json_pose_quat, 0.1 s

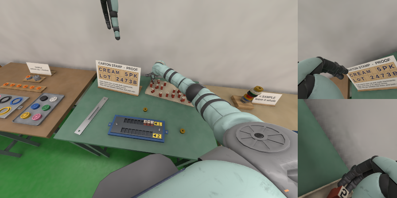R 679 -327 36, 0 0 -100, 97 -25 0, 15, tips 12 24 105, 21 51 105, 5 52 106. L 462 -73 470, 0 0 -100, -100 0 0, 81, tips 13 10 103, 20 -89 104, 5 -89 105. Base. Head -23 47. Camera 104 -33 571, 58 -27 -77, -39 -92 3
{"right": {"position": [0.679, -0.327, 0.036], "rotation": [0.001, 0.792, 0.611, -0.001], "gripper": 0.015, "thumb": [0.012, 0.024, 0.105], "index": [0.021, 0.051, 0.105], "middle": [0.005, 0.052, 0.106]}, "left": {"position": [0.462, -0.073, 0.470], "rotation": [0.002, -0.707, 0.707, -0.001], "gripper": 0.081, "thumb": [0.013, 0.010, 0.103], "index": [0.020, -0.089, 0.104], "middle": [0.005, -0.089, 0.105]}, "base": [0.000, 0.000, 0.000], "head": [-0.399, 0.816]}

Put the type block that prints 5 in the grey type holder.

{"right": {"gripper": 0.000, "thumb": [0.013, 0.034, 0.102], "index": [0.020, 0.049, 0.104], "middle": [0.005, 0.048, 0.104]}, "left": {"rotation": [0.001, -0.707, 0.707, -0.001], "middle": [0.005, -0.090, 0.105]}}
